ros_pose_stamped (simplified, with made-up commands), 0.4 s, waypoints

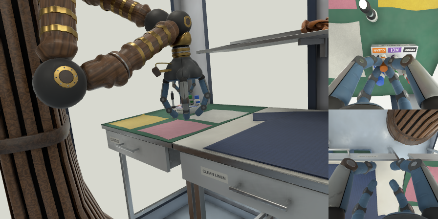R 379 -221 929, 0 0 -100, 41 91 0, 55, tips 0 -37 179, 37 0 179, 0 37 179, -37 0 179. L 621 357 922, -2 5 -100, -91 41 4, 15, tips 0 17 178, 17 0 178, 0 -17 179, -18 0 178. Base. Camera 70 -956 1083, 30 94 -17, 94 -32 -11
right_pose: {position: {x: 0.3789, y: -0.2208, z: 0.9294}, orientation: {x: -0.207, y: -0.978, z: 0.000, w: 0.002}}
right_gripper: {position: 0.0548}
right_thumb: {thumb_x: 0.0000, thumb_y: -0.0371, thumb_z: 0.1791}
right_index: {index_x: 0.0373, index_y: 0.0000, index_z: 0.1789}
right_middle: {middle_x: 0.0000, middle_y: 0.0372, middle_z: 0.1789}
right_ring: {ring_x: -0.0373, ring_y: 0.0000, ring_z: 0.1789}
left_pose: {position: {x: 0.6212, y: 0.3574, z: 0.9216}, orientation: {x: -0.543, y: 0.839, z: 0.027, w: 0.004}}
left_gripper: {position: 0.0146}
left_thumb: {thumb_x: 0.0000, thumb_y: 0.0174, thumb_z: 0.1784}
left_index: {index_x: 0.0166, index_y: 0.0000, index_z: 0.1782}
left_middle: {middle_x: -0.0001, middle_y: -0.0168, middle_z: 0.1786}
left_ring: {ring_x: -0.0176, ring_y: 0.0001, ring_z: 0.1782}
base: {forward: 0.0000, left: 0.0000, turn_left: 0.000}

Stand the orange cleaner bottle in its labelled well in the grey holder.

right_pose: {position: {x: 0.3788, y: -0.2208, z: 0.9292}, orientation: {x: -0.207, y: -0.978, z: 0.000, w: 0.002}}
right_gripper: {position: 0.0545}
right_thumb: {thumb_x: 0.0000, thumb_y: -0.0366, thumb_z: 0.1784}
right_index: {index_x: 0.0369, index_y: 0.0000, index_z: 0.1794}
right_middle: {middle_x: 0.0000, middle_y: 0.0368, middle_z: 0.1794}
right_ring: {ring_x: -0.0369, ring_y: 0.0000, ring_z: 0.1794}
left_pose: {position: {x: 0.6420, y: 0.3537, z: 0.9093}, orientation: {x: -0.543, y: 0.840, z: 0.025, w: 0.006}}
left_gripper: {position: 0.0000}
left_thumb: {thumb_x: 0.0000, thumb_y: 0.0102, thumb_z: 0.1748}
left_index: {index_x: 0.0069, index_y: 0.0000, index_z: 0.1734}
left_middle: {middle_x: -0.0015, middle_y: -0.0058, middle_z: 0.1726}
left_ring: {ring_x: -0.0072, ring_y: 0.0000, ring_z: 0.1734}
base: {forward: -0.0001, left: -0.0002, turn_left: 0.000}
